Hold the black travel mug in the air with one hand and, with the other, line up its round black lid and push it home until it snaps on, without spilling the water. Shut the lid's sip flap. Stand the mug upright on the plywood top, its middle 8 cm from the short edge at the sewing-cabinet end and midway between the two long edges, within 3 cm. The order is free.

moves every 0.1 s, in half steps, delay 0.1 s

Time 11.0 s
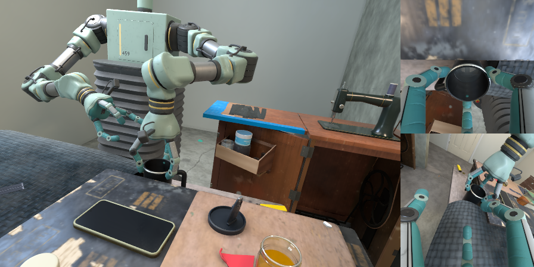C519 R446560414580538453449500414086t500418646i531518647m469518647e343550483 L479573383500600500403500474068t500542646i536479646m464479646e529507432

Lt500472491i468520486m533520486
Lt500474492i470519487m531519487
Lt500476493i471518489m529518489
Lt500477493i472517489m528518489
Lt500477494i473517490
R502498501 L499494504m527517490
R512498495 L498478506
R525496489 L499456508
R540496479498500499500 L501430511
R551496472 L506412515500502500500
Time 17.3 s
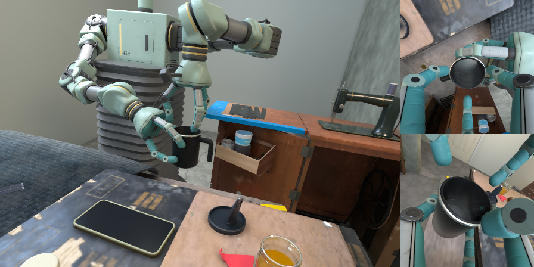C519 R491560388580538454450500413067t500438650i523520649m476521649e391538463 L495541392500600500401500516077t500548646i539478646m460478646e546487441

L499474502
hold
hold
hold
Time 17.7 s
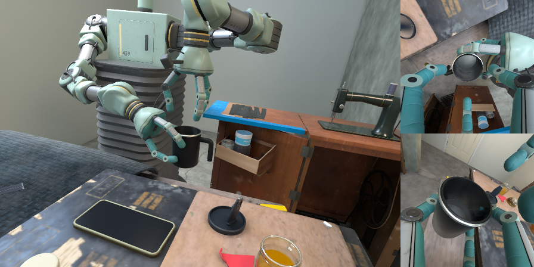C519 R491560388580538454450500413067t500438650i523520649m476521649e391538463 L495535392500600500401500516083t500550646i543475646m457475646e545484441

L507490485494506500500t500496500i496502500m504502500
L517484466487510502500t500488500i490506500m510506500
L532476439478518503500t500488500i490506500m510506500
L542474421473522506500t500488500i490506500m510506500
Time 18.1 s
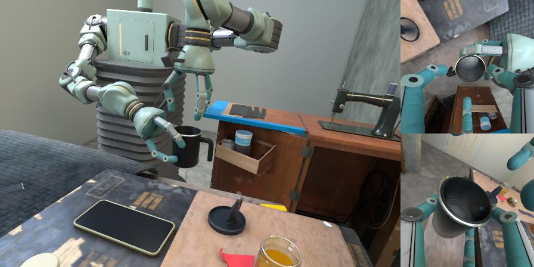C519 R491560388580538454450500413067t500438650i523520649m476521649e391538463 L497534389499600497402500519076t500546647i540477646m460477646e546483441

L550480405468526507500t500496500i497502500m503502500
L554492398464528507500t500492498i490506497m510506497
L556508394464530507500t500497500i497501500m502501500
L557518395462530507500t500496500i496502500m503502500
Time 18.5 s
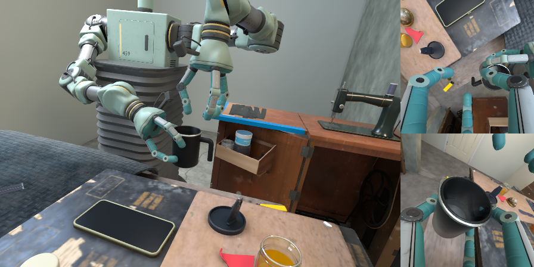C519 R491560388580538454450500413067t500438650i523520649m476521649e391538463 L505531373494598481406500533055t500535646i531482646m469482646e547484442

L556526394464530507500t500495499i494503499m506503499
L555530396464528507500t500483494i479512491m522512491
L551542401468522507500t500497499i496502499m504502499
L546554412475516505500t500505503i506497503m495497503
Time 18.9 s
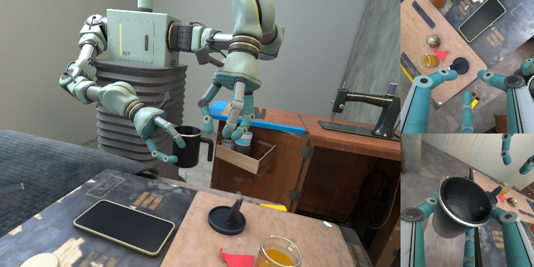C519 R491560388580538454450500413067t500438650i523520649m476521649e391538463 L516536351483590461414505551025t500523643i517490642m483490642e546491441

L536560430485510501500t500510504
L526558447
L516546465
L509532480
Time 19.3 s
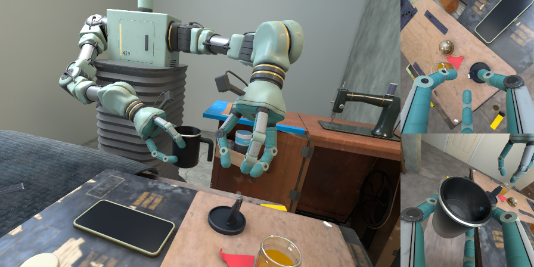C519 R491560388580538454450500413067t500438650i523520649m476521649e391538463 L522546338479587455417509555044t500531647i526485647m474485647e539496436

L504514493498500499500
L500504500
hold
hold
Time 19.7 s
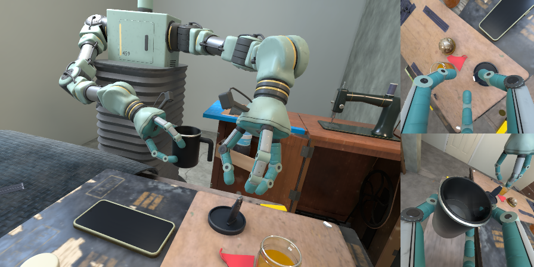C519 R491560388580538454450500413067t500438650i523520649m476521649e391538463 L524550335479586454417509555046t500531647i527485647m474484647e535498433

hold
hold
hold
L496494507
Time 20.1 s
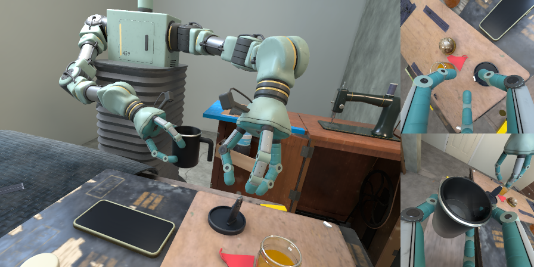C519 R491560388580538454450500413067t500438650i523520649m476521649e391538463 L524550335479586454417509555046t500531647i527485647m474484647e535498433

hold
hold
hold
L500512506t500496500i496502500m504503500
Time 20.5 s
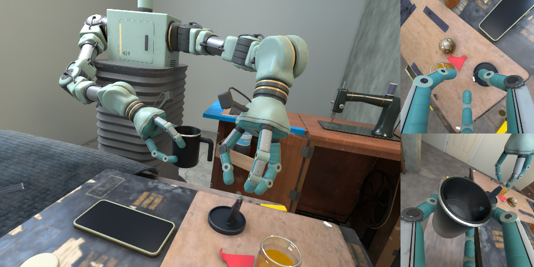C519 R491560388580538454450500413067t500438650i523520649m476521649e391538463 L523550335479586454417509555046t500531647i527485647m474484647e535498434

L502530507499502502500t500495500i495503500m505503500
L499550508t500495500
L494558511t500495500i495503500m505503500
L490556511500500500500t500495500i496502500
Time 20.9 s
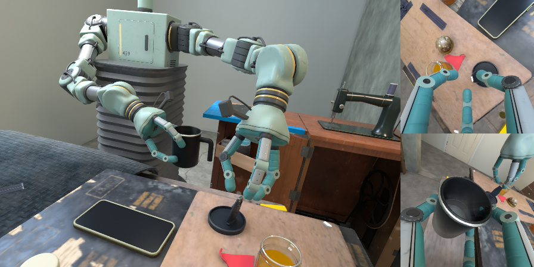C519 R491560388580538454450500413067t500438650i523520649m476521649e391538463 L524555336478586454417508556037t500527647i523487647m478487647e535500434

L489550513t500496499i495503498m505503498
L487538513t500488495i484509492m516509492
L488526511t500497499i495503498m505503498
L492512510t500492497i490506495m510506495
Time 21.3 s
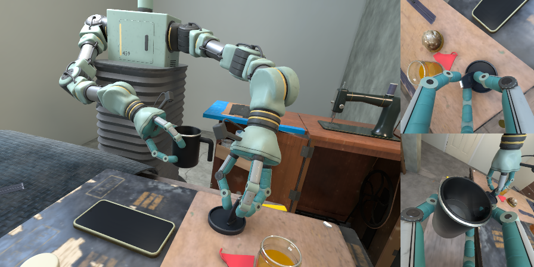C519 R491560388580538454450500413067t500438650i523520649m476521649e391538463 L522566337478586455417508556014t500517644i513493643m488493643e535506435

Lt500505503i508495504m492495504
hold
Lm491495504
Li504498502
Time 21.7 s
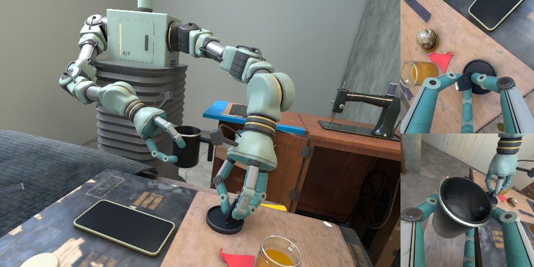C519 R491560388580538454450500413067t500438650i523520649m476521649e391538463 L522567338478586454417508556019t500519646i515491645m486491645e535507435

R499492504 Lt500496500i498501501m502502501
R501476503501494498500 L494494504t500495500i496502500
R502460501501488498500 L490494505t500495500i496503500m504502500
R504454493501480498500 Lt500495500i495503500m505503500
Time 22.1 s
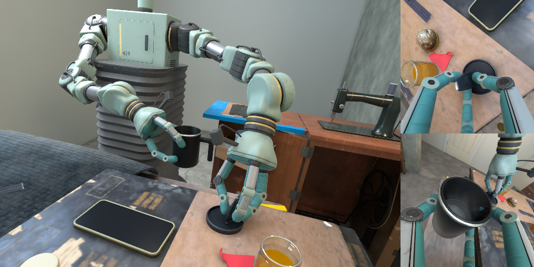C519 R492559388581538455452500412067t500438650i523520649m475521649e391536461 L521567338478586454417508556020t500517646i516491647m484491647e535507435

R502458486500478500500 Lt500495500i496503500m505503500
R503466484498480499500 Lt500495500i495503500m505503500
R503476490499484497500 Lt500495500i495503500m505503500
R501486498 L498496506t500501500i495503500m505503500
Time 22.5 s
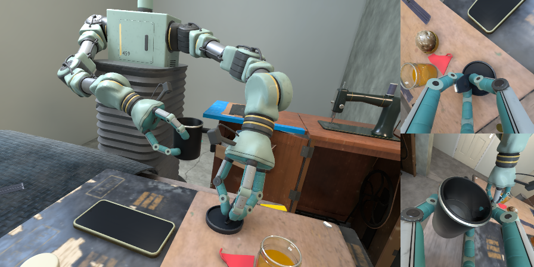C519 R493552385586537465463500407067t500438650i523520649m475521649e395530458 L521567338478586454417508556009t500512647i511494647m489493647e535507435

R499490504501496498500 L498498506t500501499i494503499m506503499
R497494503 L498500506t500501499i494504499m507504499
Lt500492497i492505495m508505495
L497500503t500481490i480512484m520512484
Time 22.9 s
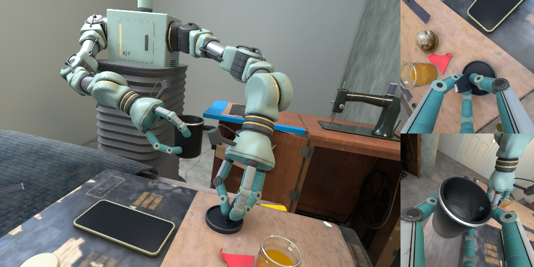C519 R493552385587537468466500406067t500438650i523520649m475521649e396529458 L521567338478586454417508556004t500513647i507495648m493495648e535507435

L497496503t500472483i470518471m530518471
R498494506 L499476504t500471480i468519468m532519468
L498452508499500497500t500472481i469519469m531519469
L493418515i469519470
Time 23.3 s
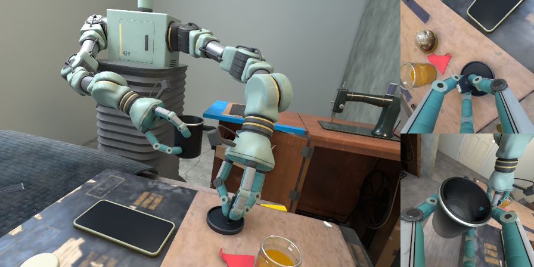C519 R493552385587537468465500406067t500438650i523520649m475521649e396529458 L521567338478586455417508556000t500510646i505496645m495496646e535507435

L487396527
L481382540500500500500
L477380551
L474382559
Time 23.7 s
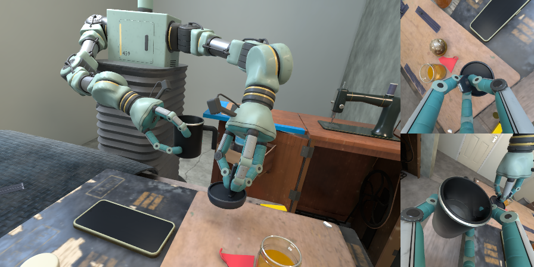C519 R493552385587537468465500406067t500438650i523520649m475521649e396529458 L519551341479586454417510556000t500510646i505496645m495496645e542499439

L471386564
L464400577
L458420591
L453450607
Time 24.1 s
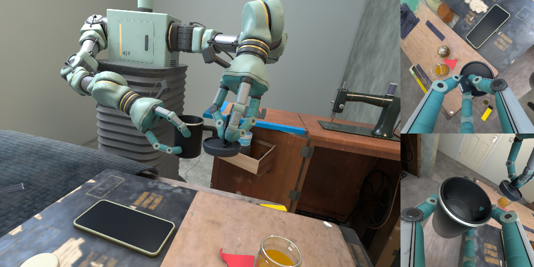C519 R493552385587537468465500406067t500438650i523520649m475521649e396529458 L514532352479586454417509556000t500510646i505496645m495496645e550490445

L448474615
L446490619
L446496615
L452500602
